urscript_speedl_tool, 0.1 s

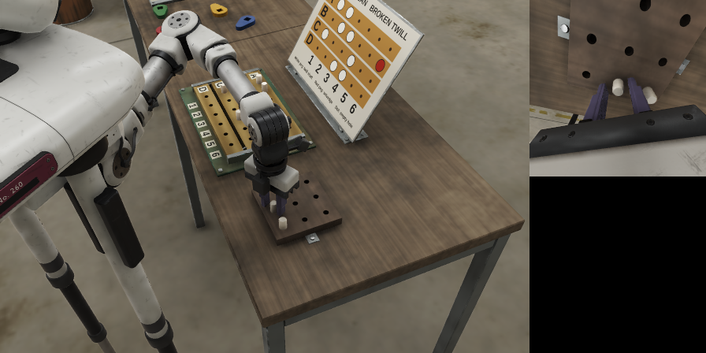R -23 822 720, 0 100 0, 78 0 -63, 33. Base. Camera 1722, -4 71 70, 100 5 0

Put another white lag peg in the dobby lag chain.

speedl(in_tool([0.000, 0.000, 0.000, 0.00, 0.00, 0.00]), a=5)
rq_move(255)
set_base([0.000, 0.000, 0.00])
